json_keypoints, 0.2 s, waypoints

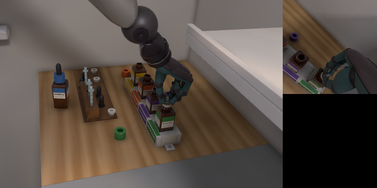R 490 -426 127, -4 2 -100, 87 -50 -5, 11, tips 16 31 124, 24 57 126, 6 57 125, -10 42 60, -22 40 54. Base. Camera -84 -709 534, 71 46 -53, 57 -82 7
{"arm": {"points": [494.4, -428.2, 246.4, 476.2, -417.9, 127.2, 503.0, -433.3, 125.8], "thumb": [15.8, 31.1, 124.4], "index": [24.4, 57.1, 125.6], "middle": [6.4, 56.8, 125.2], "ring": [-9.8, 41.7, 59.6], "little": [-21.6, 40.0, 54.4]}, "base": [0.0, 0.0, 0.000]}

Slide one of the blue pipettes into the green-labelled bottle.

{"arm": {"points": [494.5, -428.4, 246.4, 473.6, -416.4, 127.4, 505.6, -434.8, 125.7], "thumb": [15.8, 27.1, 124.4], "index": [24.4, 61.1, 125.6], "middle": [6.4, 61.8, 125.2], "ring": [-9.8, 41.9, 59.4], "little": [-21.1, 40.2, 55.1]}, "base": [-0.5, 0.5, 0.000]}
